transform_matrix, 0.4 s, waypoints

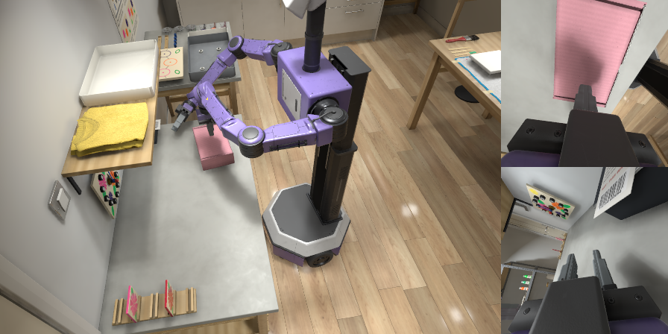R 615 -292 73, 65 74 -18, 32 -48 -81, 30. L 464 -107 149, 3 0 -100, -100 1 -3, 0. Base. Camera 563 1034 1150, -15 -65 -74, -96 29 -6
right matrix: 0.691 0.322 0.647 0.615 -0.467 -0.484 0.740 -0.292 0.552 -0.814 -0.184 0.073; gripper: 0.030
left matrix: -0.009 -1.000 0.025 0.464 -1.000 0.008 -0.001 -0.107 0.001 -0.025 -1.000 0.149; gripper: 0.000
base: 0.000 0.000 0.000

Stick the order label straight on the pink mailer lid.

right matrix: 0.457 0.075 0.886 0.632 -0.865 -0.193 0.462 -0.337 0.206 -0.978 -0.024 0.070
left matrix: -0.008 -1.000 0.025 0.464 -1.000 0.008 -0.001 -0.107 0.001 -0.025 -1.000 0.148
